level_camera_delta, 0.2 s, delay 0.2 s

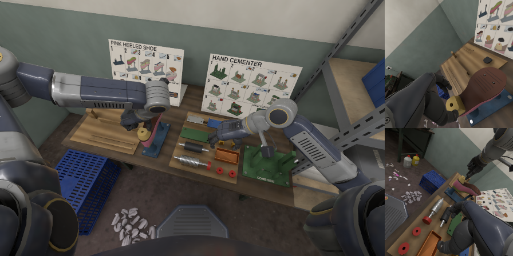R 119 525 259, 0 100 0, -98 0 18, 65, tips 15 7 124, 24 86 125, 6 87 125, -10 40 66, -21 39 59. L -200 498 332, -2 100 0, 96 2 -29, 49, tips 14 -14 124, 23 -78 125, 6 -78 125, -10 -41 58, -22 -40 52. Base. Head 0 57. Camera 696, 0 84 54, 100 0 0

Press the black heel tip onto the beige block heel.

R499501500500500500501t500500500i500500500m500500500r500500500l500500500 L463486593500546500499t501499500i500499500m500499500r500501505l500500506 B500500500
